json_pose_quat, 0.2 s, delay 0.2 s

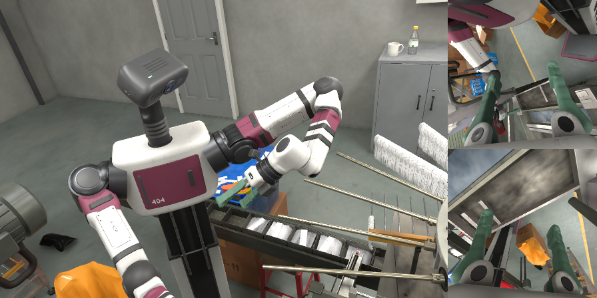R 547 -89 120, 0 0 -100, 0 -100 0, 100. L 209 146 312, -20 -74 -65, -38 67 -64, 86. Camera 880 35 889, -85 14 -52, 25 96 -15
{"right": {"position": [0.547, -0.089, 0.120], "rotation": [0.000, -1.000, 0.000, 0.000], "gripper": 0.100}, "left": {"position": [0.209, 0.146, 0.312], "rotation": [0.170, 0.138, -0.897, 0.383], "gripper": 0.086}}

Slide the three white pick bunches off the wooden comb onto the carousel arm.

{"right": {"position": [0.546, -0.089, 0.121]}, "left": {"position": [0.196, 0.159, 0.253], "rotation": [0.193, 0.196, -0.832, 0.482]}}
